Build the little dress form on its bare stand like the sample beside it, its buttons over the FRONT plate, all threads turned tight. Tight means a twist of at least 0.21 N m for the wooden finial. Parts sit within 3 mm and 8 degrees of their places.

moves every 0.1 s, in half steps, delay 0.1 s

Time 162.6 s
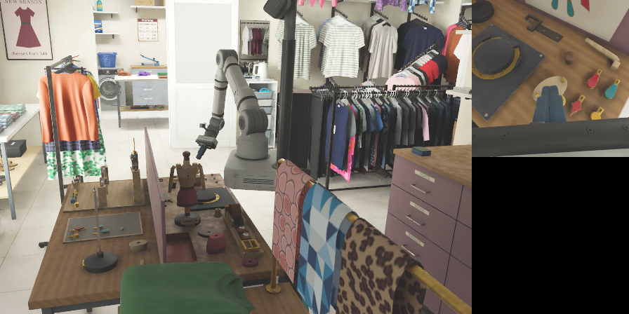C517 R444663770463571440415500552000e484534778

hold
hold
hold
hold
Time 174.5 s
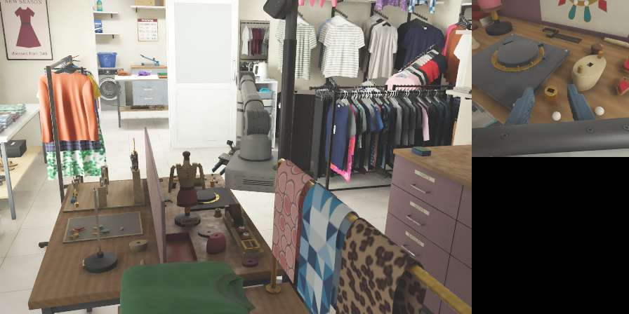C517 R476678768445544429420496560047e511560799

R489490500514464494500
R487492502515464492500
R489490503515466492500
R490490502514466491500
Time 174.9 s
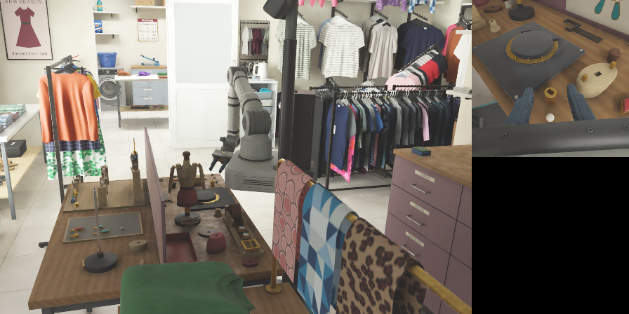C517 R474676768466555423407496537047e500554794

R490492502514466491500
R489496500512468492500
R490500499511472494500
R496508496507480495500
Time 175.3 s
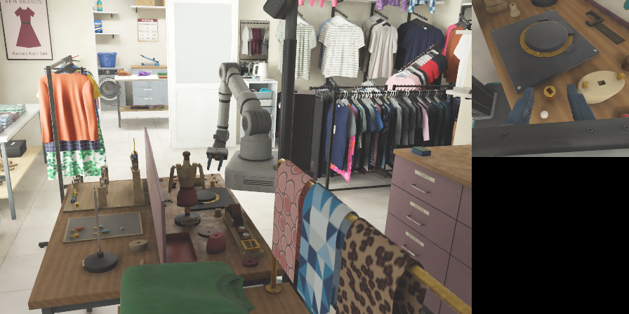C517 R472675768487563423401499515047e491550788

R497510494504488496500
R498508496
hold
hold
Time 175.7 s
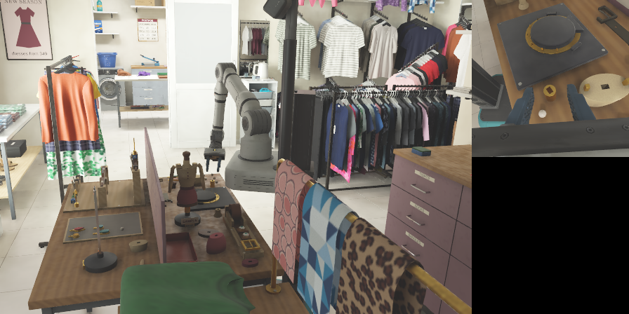C517 R472677768493564424401500510047e488550787

hold
R501514493
R499528486
R499542477
R498548476
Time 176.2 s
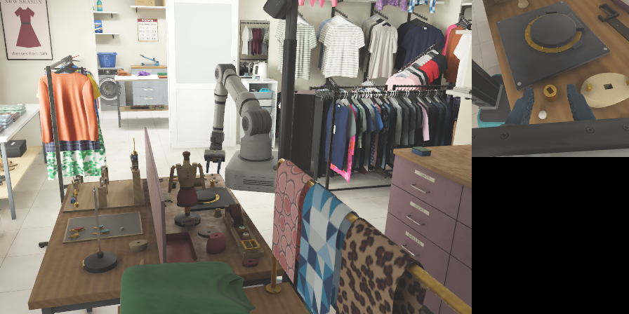C517 R472681766492564424401500510047e486554789

R498548476
R496544480
R498534485
R500524489
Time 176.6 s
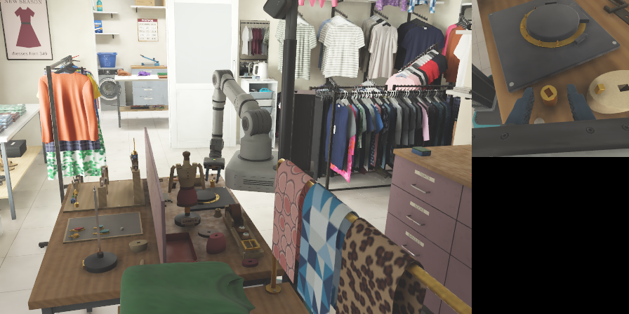C517 R471690761492564424401500510047e483562791

R500510494
hold
R500500500
R500500500500500500460
R500500500500500500460
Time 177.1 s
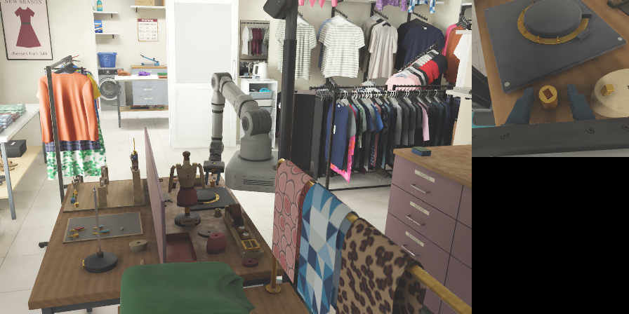C517 R471693760492564424401500510047e483563791

R500500500500500500460
R500500500500500500460
R501500501500500500466
hold
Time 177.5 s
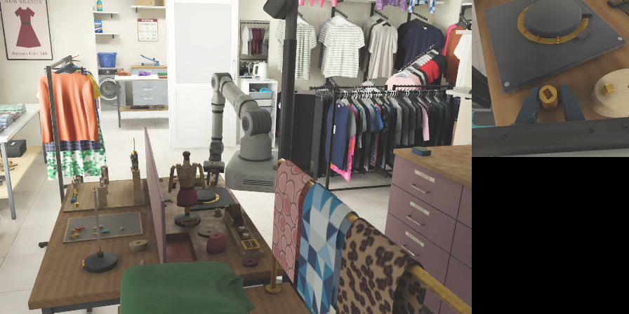C517 R471693760492564424401500510024e483563791

R500496500
R500486500
R500470500
R501450499
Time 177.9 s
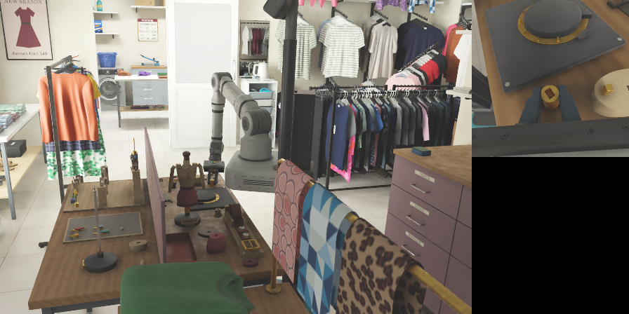C517 R471691760492564424401500510023e483561790

R500438500
R500454500
hold
hold
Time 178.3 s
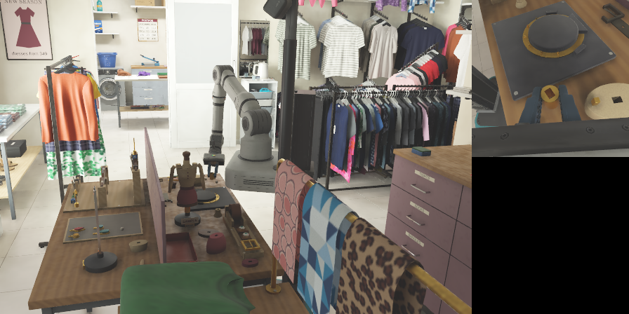C517 R471681760492565424401500510023e485553787

R500500500
R501498499
R501492499
R501486499501500501500
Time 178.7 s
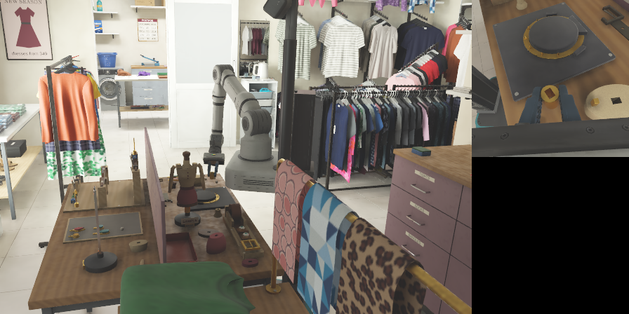C517 R471681760492564424401500510023e485552787

R504482496
R507484493
R508488491
R509490490
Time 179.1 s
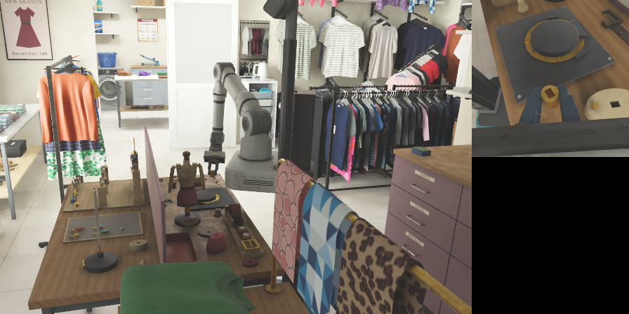C517 R472678759492565424401500510023e486549786

R511490488
R512492487
R511494485499500499500
R511494485
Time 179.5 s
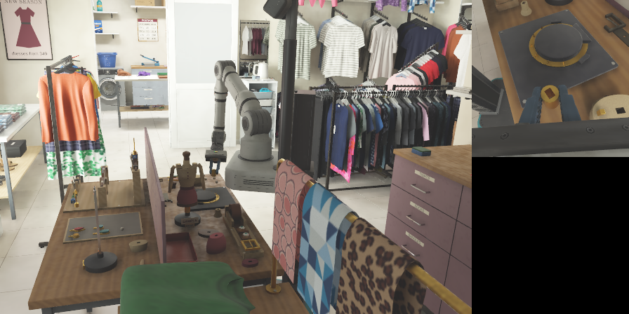C517 R474676756492565424401500510023e487547785

R512494487
R512492487
R511492488
R511494488
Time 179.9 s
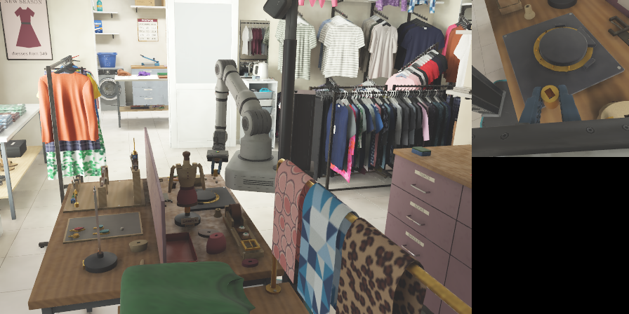C517 R477675754492564424401500510023e488545784

R511494488
R511494488
R508496491
R505496494
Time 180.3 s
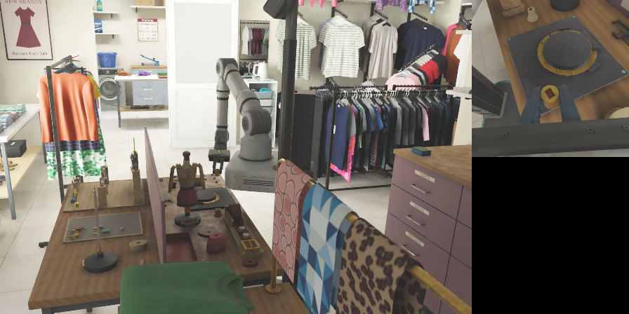C517 R479674751492564424401500510023e489544784

R503498497
hold
hold
hold
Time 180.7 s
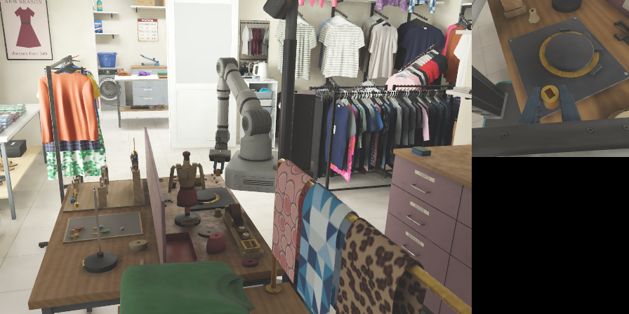C517 R479674751492564424401500510023e490544784

B501500504
B504500515
B509500532
B514501552
B518501571
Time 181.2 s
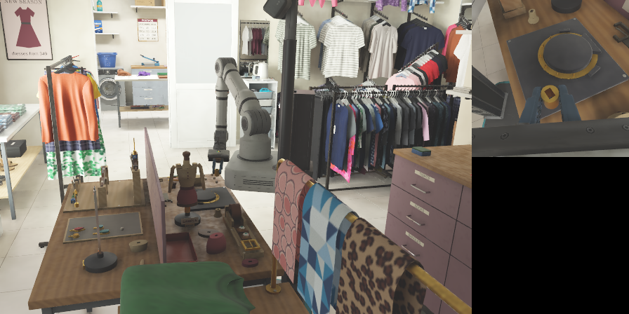C517 R475674749495564424400500507023e482544782

R499500499 B521502585
B523502596
R499500499500498500500 B523503601
R499500499 B521503600
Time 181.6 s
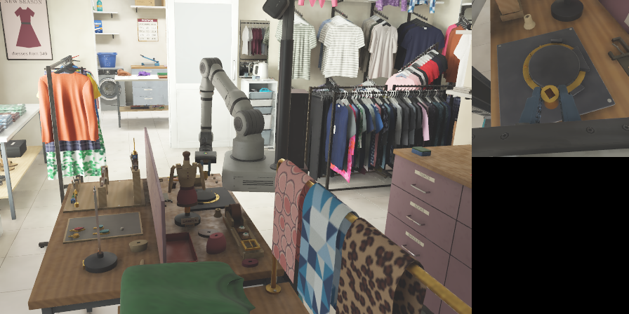C517 R460674738508564424401500490023e460544772

B519505593
B517507576
B511507557
B506509535
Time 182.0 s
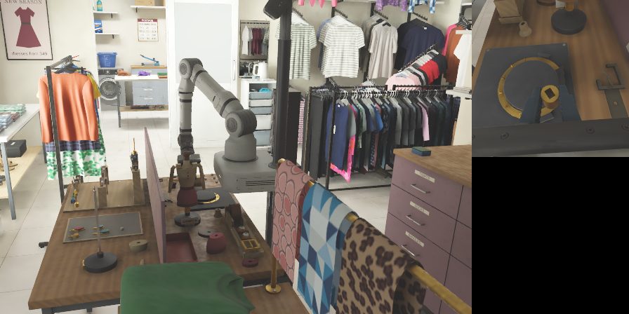C517 R446674724524565428405500469023e441544758

R503498503499502501500
hold
R500498503
hold
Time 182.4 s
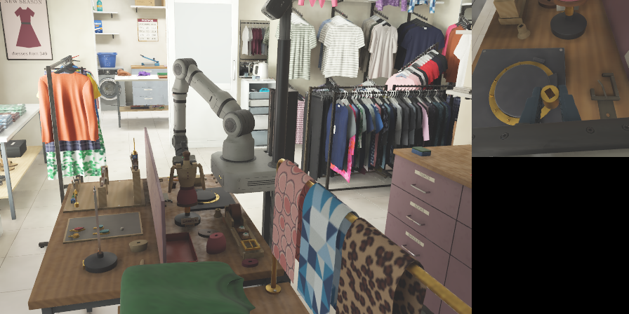C517 R445674722525564428406500467023e440544757

R500500500
hold
hold
hold
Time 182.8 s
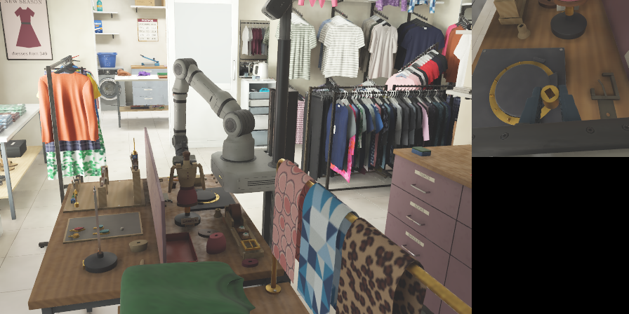C517 R445674723525564428406500467023e440544757

hold
R500478494501498501500 B500500500
R497456486503496503500
R494432462504492501500
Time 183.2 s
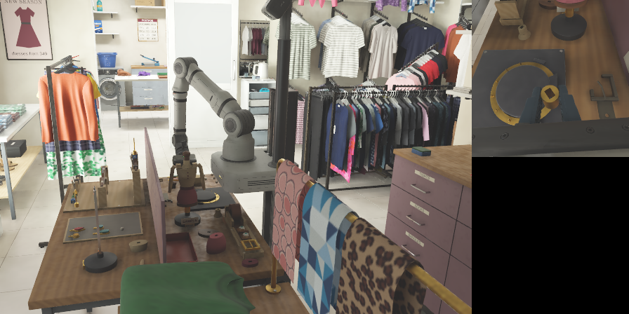C517 R445670721526565429406499465023e441539754

R487418440501490499500
R484410420500490497500
R483410409497490497500
R484414402497492497500
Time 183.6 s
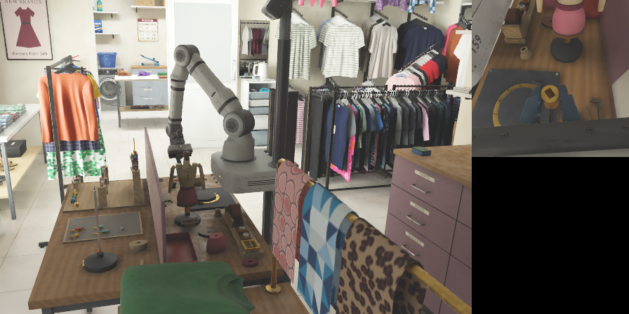C517 R442652706532566432409501458023e445524735

R483416400496492499500
R481420399496494499500
R481422396494496500500
R478424393494498500500
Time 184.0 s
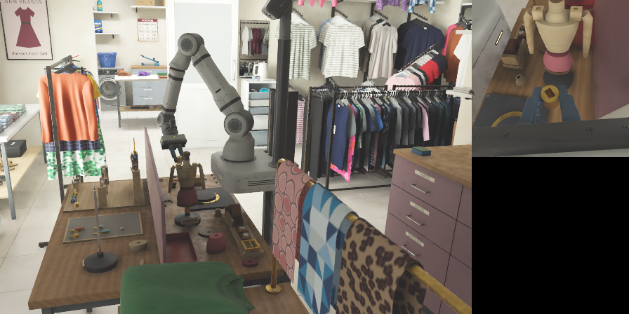C517 R439636685536565432411501454023e453513716

R475428391494498503500
R473434388494500503500
R471438387493502502500
R468444384494506500500
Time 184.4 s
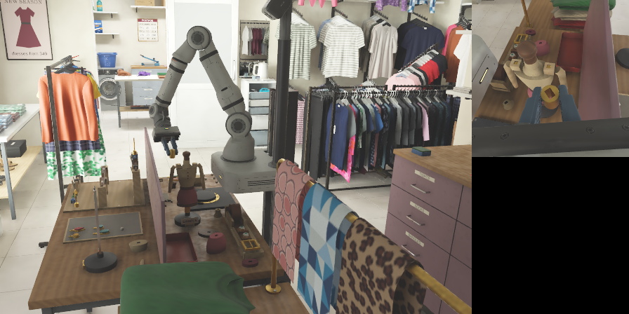C517 R434622662535563431412498453023e463506703

R465450381494508500500
R462460378496510502500
R458468377499512501500
R455480375500516500500
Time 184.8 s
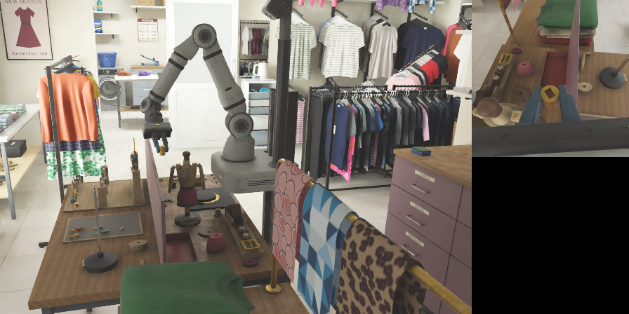C517 R427613638531562428409497458023e466505693

R453492373500520500500
R451500373501524501500
R449504375504528501500
R448506376503530500500
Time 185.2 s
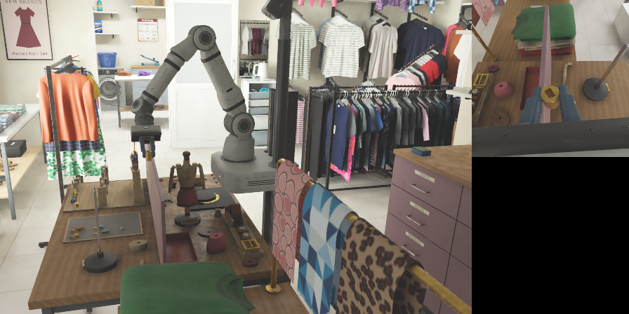C517 R418613612520564426404497472023e464508683

R448510376503532500500
R446512375501534501500
R448512376500538500500
R452510383499538499500
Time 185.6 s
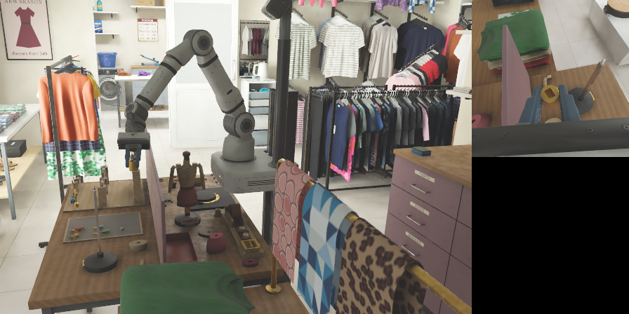C517 R409614586503565424400498495023e461513671

R457508396500536497500
R465506419499530499500
R476506446499522499500
R486504474
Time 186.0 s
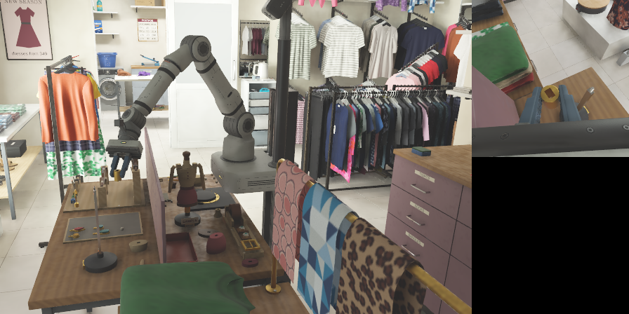C517 R403616568489564424401500515023e460517661

hold
hold
hold
hold
hold
